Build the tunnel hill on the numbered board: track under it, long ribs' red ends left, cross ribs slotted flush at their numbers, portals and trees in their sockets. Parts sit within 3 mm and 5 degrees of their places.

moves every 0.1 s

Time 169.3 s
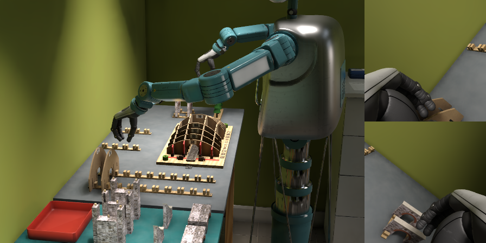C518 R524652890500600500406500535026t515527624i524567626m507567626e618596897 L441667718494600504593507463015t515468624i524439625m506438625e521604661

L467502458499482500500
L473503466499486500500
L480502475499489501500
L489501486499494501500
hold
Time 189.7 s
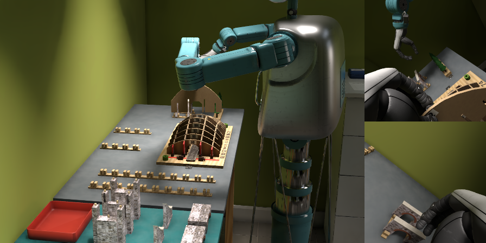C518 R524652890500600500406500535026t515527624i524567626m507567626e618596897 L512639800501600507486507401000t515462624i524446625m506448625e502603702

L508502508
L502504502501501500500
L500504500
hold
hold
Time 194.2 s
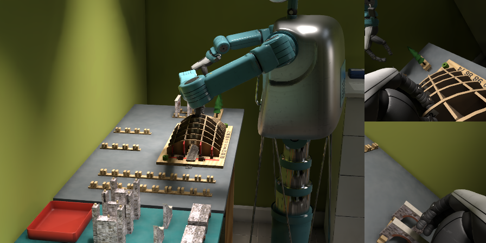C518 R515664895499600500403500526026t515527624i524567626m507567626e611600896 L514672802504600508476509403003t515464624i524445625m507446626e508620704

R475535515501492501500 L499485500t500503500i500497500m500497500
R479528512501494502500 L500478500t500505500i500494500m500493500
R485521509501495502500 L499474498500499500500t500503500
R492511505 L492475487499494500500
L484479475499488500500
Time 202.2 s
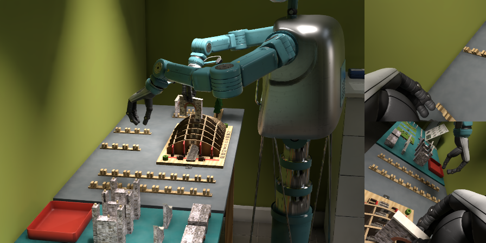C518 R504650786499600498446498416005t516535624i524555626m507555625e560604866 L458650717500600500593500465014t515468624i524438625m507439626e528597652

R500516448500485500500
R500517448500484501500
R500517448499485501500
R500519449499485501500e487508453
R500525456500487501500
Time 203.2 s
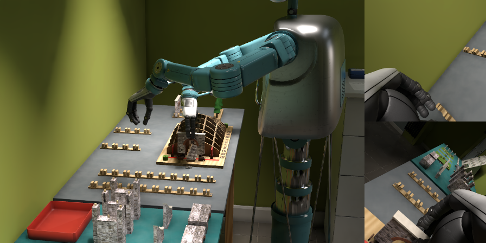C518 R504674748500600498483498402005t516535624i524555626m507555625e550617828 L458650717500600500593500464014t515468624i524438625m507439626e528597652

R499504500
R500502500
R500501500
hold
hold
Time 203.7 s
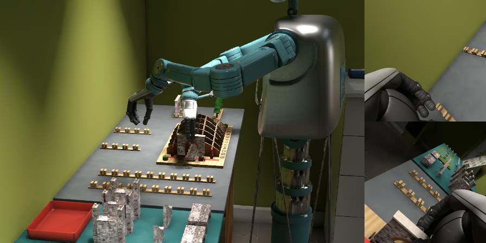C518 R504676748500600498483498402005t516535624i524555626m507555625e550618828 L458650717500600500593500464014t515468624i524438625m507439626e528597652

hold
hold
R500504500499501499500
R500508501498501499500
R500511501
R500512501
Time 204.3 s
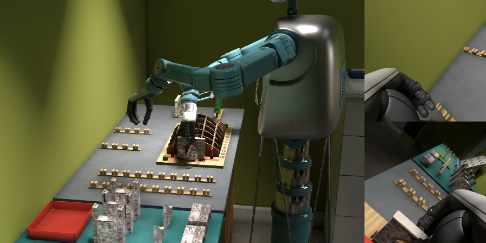C518 R504679748501600496482496402005t516535624i524555626m507555625e551620827 L458650717500600500593500464014t515468624i524438625m507439626e528597652

R500509499
hold
hold
hold
Rt501508497i499495498m499496498
Rt499500500i500499500m500499500
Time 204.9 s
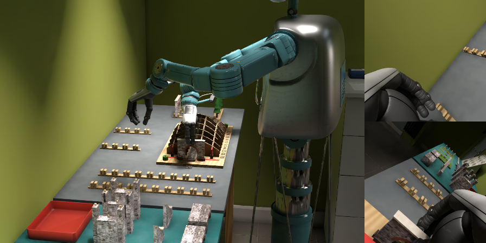C518 R504681748501600496482496402005t516535624i524555626m507555625e552621827 L458650717500600500593500464014t515468624i524438625m507439626e528597652

Rt500499500i500501500m500501500
Rt500499500i500502500m500502500
Rt500499500i500503500m500503500
Rt500498500i500503500m500503500
Rt500492500i500510500m500509500
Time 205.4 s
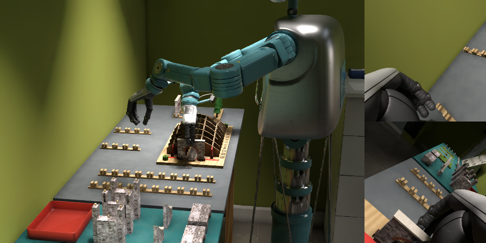C518 R504681748501600496482496402011t515533625i524558626m507558626e552621827 L458650717500600500593500464014t515468624i524438625m507439626e528597652

Ri500510500m500509500
Rt500495500
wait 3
Ri500499500
hold
hold
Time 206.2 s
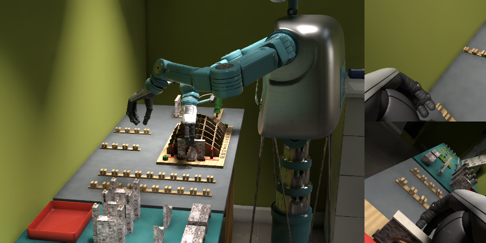C518 R504681748500600496482496402027t515526625i524567626m507567626e552621827 L458650717500600500593500464014t515468624i524438625m507439626e528597652

R500493500
R500485500
R500478501
R500474503500501499500e494486511
R498475517500505499500e496485524
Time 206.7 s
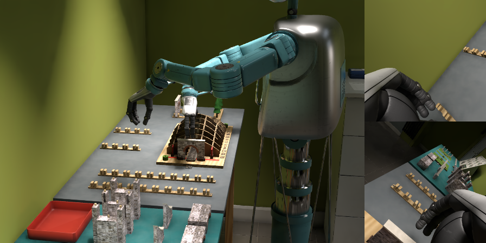C518 R504671749501600496480496402026t515526625i524567626m507567626e550617830 L459650717500600500593500464014t515468624i524438625m507439626e528597652

R497480535500510500500
R496487547500513500500
R496493552500515499500
R495496554500516499500
R495496555500516500500
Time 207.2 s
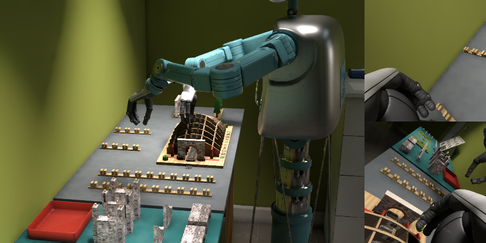C518 R502665775500600496456496410026t515526625i524567626m507567626e555613853 L458650717500600500593500464014t515468624i524438625m507439626e528597652

R495496555500515500500e520493540
R495497555500515499500e520492536
R495498554501516499500
R496500554501516500500
R495502554501516500500
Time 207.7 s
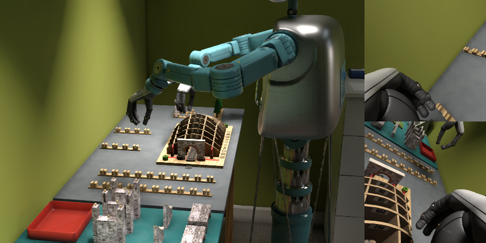C518 R500664805499600497432497427026t515526625i524567626m507567626e567610872 L458650717500600500593500464014t515468624i524438625m507439626e528597652

R495504555500516499500
R495506554500515499500
R495506554501515500500
R495506554501516500500e520495517
R495506555500516500500e519495515
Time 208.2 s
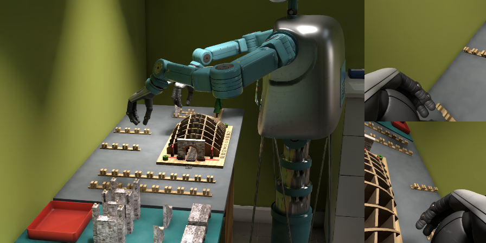C518 R497667834499600497414497450026t515526625i524567626m507567626e579609882 L459650717500600500593500464014t515468624i524438625m507439626e528597652

R495506555500516500500e517496512
R495506554501516500500
R495507554501516500500
R495507554501516500500
R495506555501516500500
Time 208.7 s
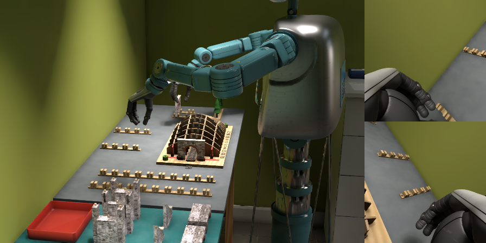C518 R495671863498600498403498477026t515526625i524567626m507567626e587608887 L458650717500600500593500464014t515468624i524438625m507439626e528597652

R495505555501516500500
R495506554500515500500
R495506554500515500500
R495506554501516500500e496498499
R495505552501516500500
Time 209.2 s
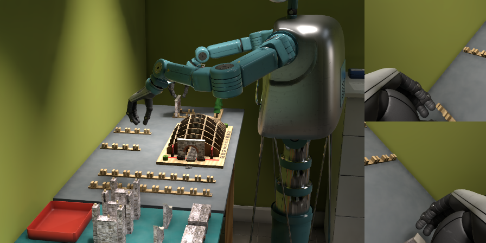C518 R493674892498600499400498506026t515526625i524567626m507567626e588609888 L459650717500600500593500464014t515468624i524438625m507439626e528597652

R496504543501513500500
R497504531501509500500
R498502517
hold
hold
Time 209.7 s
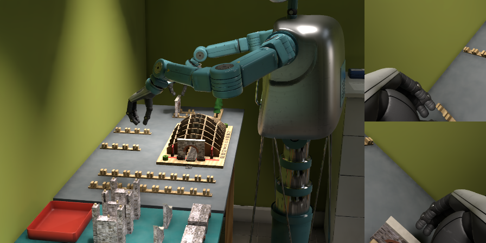C518 R492675903498600500401498517026t515526625i524567626m507567626e585609886 L458650717500600500593500464014t515468624i524438625m507439626e528597652

R500500500500501500500
hold
hold
hold
R500507499501500501500
R499515499
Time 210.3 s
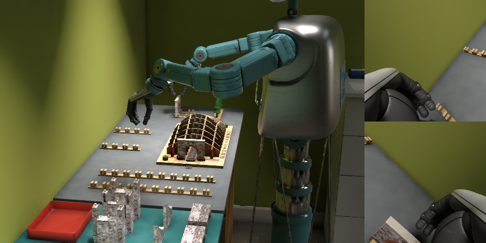C518 R492676903498600500402498518026t515526625i524567626m507567626e585609886 L458650717500600500593500464014t515468624i524438625m507439626e528597652

R499518499
R499516499
R500510500
hold
hold
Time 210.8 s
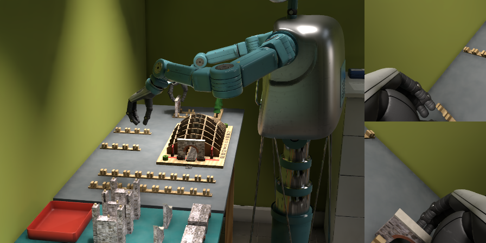C518 R492682903497600501402497518026t515526625i524567626m507567626e583613884 L458650717500600500593500464014t515468624i524438625m507439626e528597652

Rt500504500i500495500m500496500
Rt500506500i500492500m500494500
hold
Rt500505500i500492499m500494500
Rt500505500i500492499m500494500
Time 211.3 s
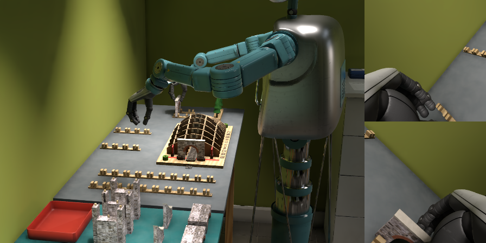C518 R492682903497600501402497518012t515532625i524558626m507560626e583613884 L458650717500600500593500464014t515468624i524438625m507439626e528597652

Rt500505500m500494500
Rt500503500m500494500
Rt500500499i499500499m500494499
Rt500505499i499497499m499498499
Rt501510497i499496499m499498498
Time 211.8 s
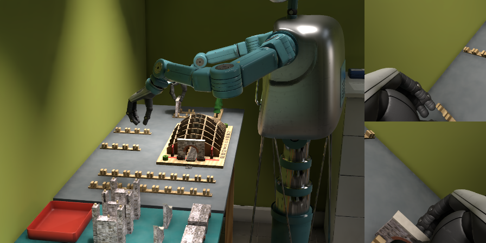C518 R492682903497600501402497518007t515533625i524555625m507555626e583613884 L458650717500600500593500464014t515468624i524438625m507439626e528597652

Rt501511497
Ri499495498m500497498
Rt500508498
hold
hold
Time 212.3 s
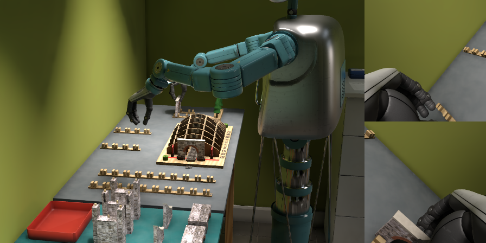C518 R492682903497600501402497518006t515534625i525555625m507555625e583613884 L458650717500600500593500464014t515468624i524438625m507439626e528597652

R500494499t501513496i498493498m499495498
R500488499t501517494i497491497m499493497
R500481500t501518494
R501478499500499500500m500492496
R504479492500493500500
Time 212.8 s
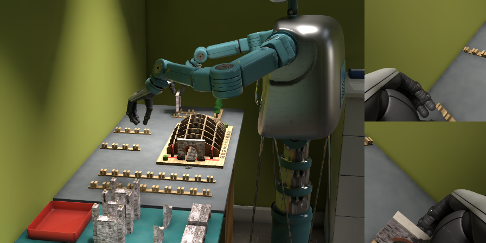C518 R492674902497600501401497516005t514535624i523555626m507555625e585610886 L458650717500600500593500464014t515468624i524438625m507439626e528597652

R509483486500487500500
R511491480500484500500e513494508
R512498478499482500500e511497506
R513501477499481500500
R513502477499481500500
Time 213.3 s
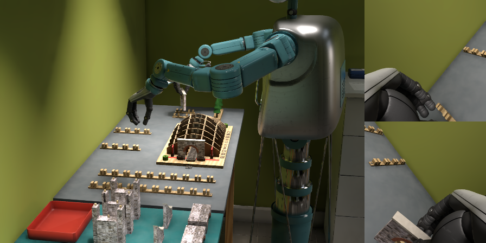C518 R498671891497600500401497485005t514535624i523555626m507555625e592607890 L458650717500600500593500464014t515468624i524438625m507439626e528597652

R513502477500481500500
R512501477500481500500
R512502477499482500500
R513502477499482499500
R513501477500481500500
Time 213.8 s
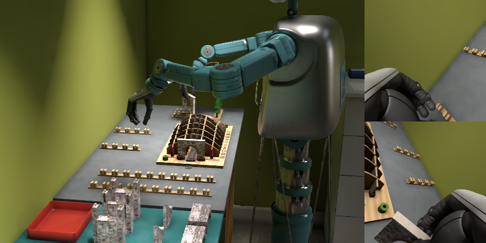C518 R505672879497600499412497452005t514535624i523555626m507555625e595609890 L458650717500600500593500464014t515468624i524438625m507439626e528597652

R513501477500481500500
R512502477500481500500
R512502477499481499500
R513502477499481499500
R512501478500482500500
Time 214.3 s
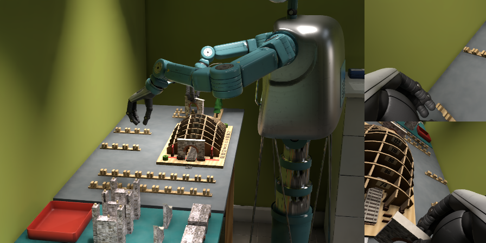C518 R511673867498600498434497425005t514535624i523555626m507555625e595611890 L458650717500600500593500464014t515468624i524438625m507439626e528597652

R512501478500482500500e496499499
R513501477500481500500
R513501477500481500500
R513502477499481499500
R512502477499482499500t503516494
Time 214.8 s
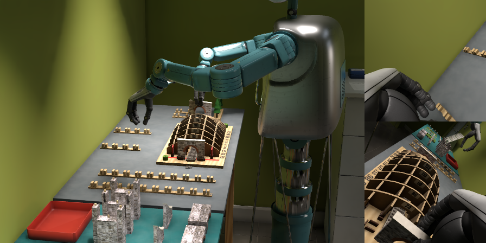C518 R518673854499600497464496407005t514535624i523555626m507555625e593612889 L459650717500600500593500464014t515468624i524438625m507439626e528597652

R511502478500483500500
R509501482500485500500
R507501487500489500500
R504502493500494500500
R502504497
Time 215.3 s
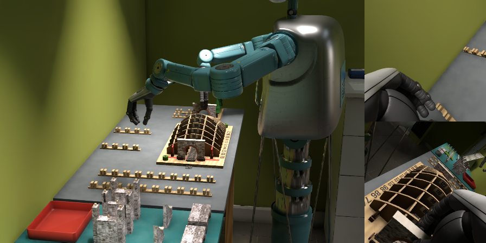C518 R522674847499600497483497401005t515535624i523555626m507555625e591614887 L458650717500600500593500464014t515468624i524438625m507439626e528597652

R500504500
hold
R500501500
hold
hold
hold
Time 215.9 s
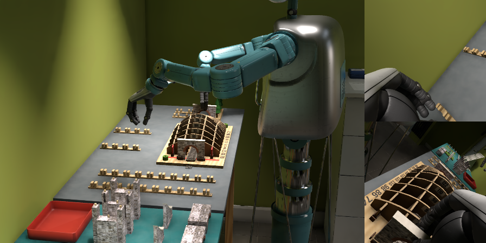C518 R522675847499600497483497402005t515535624i523555626m507555625e590614887 L458650717500600500593500464014t515468624i524438625m507439626e528597652

R499501500500501497500
R498502499499502495500
R498506499
R499510500
R500512500
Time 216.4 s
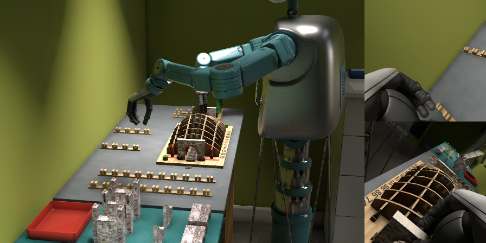C518 R521678847503600496481496402005t515535624i523555626m507555625e588616885 L458650717500600500593500464014t515468624i524438625m507439626e528597652

R500511500
R500507500
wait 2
Rt501512496i499493497m499494497
Rt500504499i500498499m500498499
Rt500499500i500501500m500501500
Rt500499500i499502500
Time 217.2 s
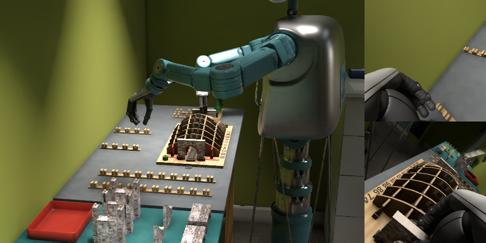C518 R521681847503600496481496402008t515533624i524556626m507556625e588617884 L458650717500600500593500464014t515468624i524438625m507439626e528597652

Rt500498500i499502500m500502500
Rt500498500i500502500m500503500
Rt500495500i500507500m500507500
Rt500492500i500511500m500510500
Rt500495500i500509500
Rm499505500
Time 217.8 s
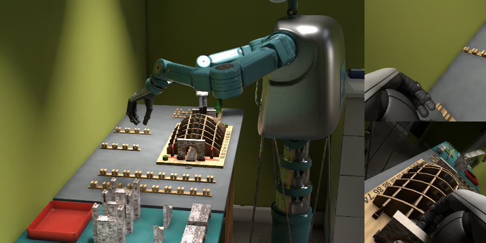C518 R521681847503600496481496402025t515526624i523566626m507566625e588617884 L458650717500600500593500464014t515468624i524438625m507439626e528597652

hold
hold
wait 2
R500493500
R500485500
R500477501e501487506
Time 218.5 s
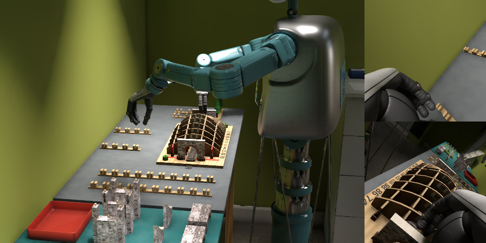C518 R521678847503600496481496402027t515526624i523567626m506568625e588616885 L458650717500600500593500464014t515468624i524438625m507439626e528597652

R501474503500502500500t500498500i500502500m500502500
R506477513500507500500t500497500i500503500m500503500
R513483525500513500500
R518491533500517501500
R519497537500518502500
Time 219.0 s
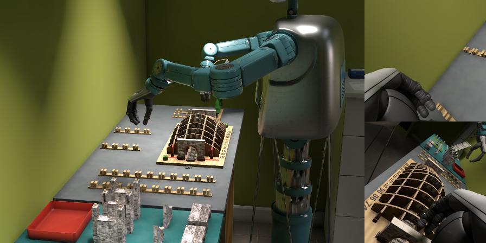C518 R526668856502600496465497406032t515523624i523570626m506570625e599609892 L458650717500600500593500464014t515468624i524438625m507439626e528597652

R520501538500519501500
R519502538500519501500
R519503538500519501500
R519505536500518502500
R514513527500514501500
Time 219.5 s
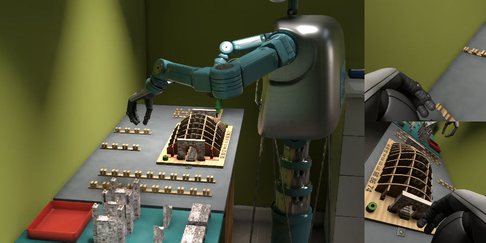C518 R536669876497600496435495424032t515523624i523570626m506571625e619604896 L458650717500600500593500464014t515468624i524438625m507439626e528597652

R509519517500509500500
R504514507500504500500e502499500
R501505502
hold
hold
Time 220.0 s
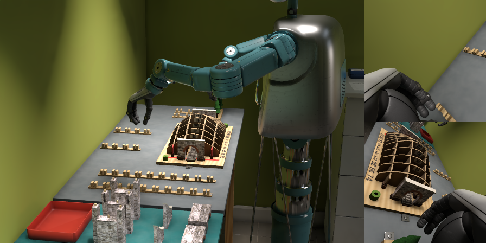C518 R539674880497600496429495429032t515523624i523570626m506571625e621603896 L459650717500600500593500465014t515468624i524438625m507439626e528597652

hold
R500507499
R500515498
R500518498
R499515500
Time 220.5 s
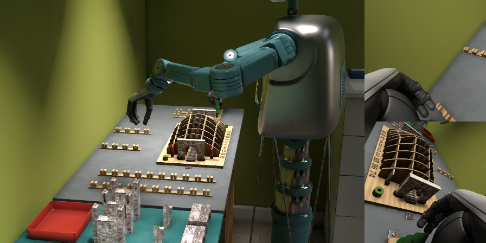C518 R538680880497600496429495429032t515523624i523570626m506571625e620606895 L458650717500600500593500464014t515468624i524438625m507439626e528597652

R500509500
hold
R500500500
Rt500504500i500496500m500497500
Rt500506500i500494500m500495500
Ri500493500m500495500
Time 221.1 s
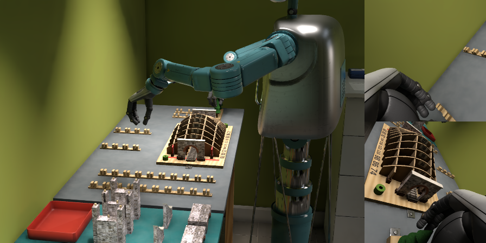C518 R538681880497600496429495429027t515526624i523567626m506568625e620607895 L458650717500600500593500464014t515468624i524438625m507439626e528597652

Rt500505500i500493500m500495500
Rt500504500i500493500m500495500
Rt500504500i500493500m500495500
Rt500505500i500493499m500495500
Rt501500500i500498499m500495500
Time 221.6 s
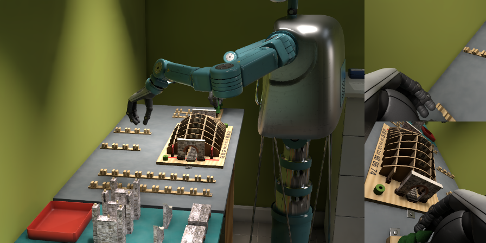C518 R538681880497600496429495429014t514531625i524559626m506561626e620607895 L458650717500600500593500464014t515468624i524438625m507439626e528597652

Rm500494500
Rt501505499i499496499m500499499
Rt501510498i499495499m500499499
Rt500509498
hold
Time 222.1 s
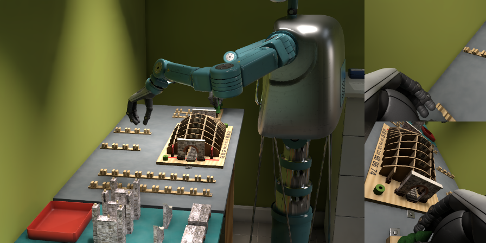C518 R538681880497600496429495429013t515531625i524558626m506560626e620607895 L458650717500600500593500464014t515468624i524438625m507439626e528597652

Rm500498499
hold
hold
R500494500
R500486500m500497498
